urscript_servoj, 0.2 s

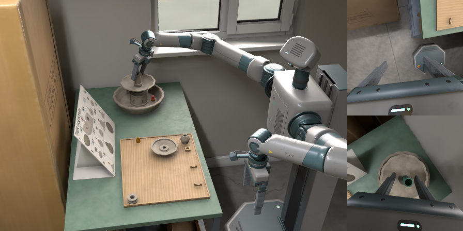R joints 94 60 -84 70 -107 87 50, 715 -621 194, 26 -22 -94, -65 -76 0, 66. L joints 0 116 11 139 116 -77 49, 346 391 233, 0 0 -100, 0 -100 0, 128. Torso joints 643. Base. Camera 757 1366 1321, -10 -81 -58, -99 12 0
servoj([1.6462, 1.0424, -1.4580, 1.2265, -1.8614, 1.5256, 0.8752]) # right
rq_move(123) # right
servoj([0.0040, 2.0324, 0.1890, 2.4262, 2.0180, -1.3440, 0.8490]) # left
rq_move(0) # left
set_torso([0.643])
set_base([0.000, 0.000, 0.0000])

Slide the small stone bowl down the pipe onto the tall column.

servoj([1.6597, 1.0461, -1.4553, 1.2425, -1.8600, 1.5451, 0.8830]) # right
servoj([0.0048, 2.0320, 0.1885, 2.4263, 2.0181, -1.3445, 0.8490]) # left
